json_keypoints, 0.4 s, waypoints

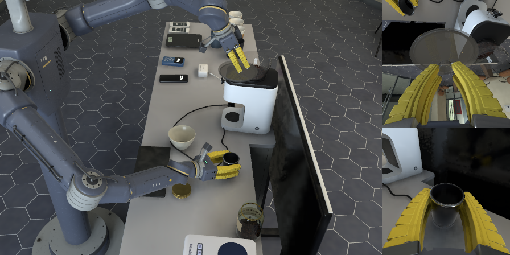R 811 -93 56, 80 56 -20, 57 -82 0, 58. L 803 65 396, 49 13 -86, -27 96 0, 24. Camera 803 -1148 1090, -11 76 -64, 99 16 2
{"right": {"points": [714.1, -159.6, 80.4, 788.1, -60.3, 56.2, 832.9, -124.7, 56.0]}, "left": {"points": [744.8, 48.8, 499.3, 797.0, 86.2, 395.6, 808.9, 43.5, 395.6]}}

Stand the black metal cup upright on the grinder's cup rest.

{"right": {"points": [714.2, -159.7, 80.5, 790.9, -64.3, 56.3, 830.3, -120.9, 56.0]}, "left": {"points": [750.0, 65.9, 498.7, 805.5, 91.6, 395.0, 810.9, 72.3, 395.0]}}
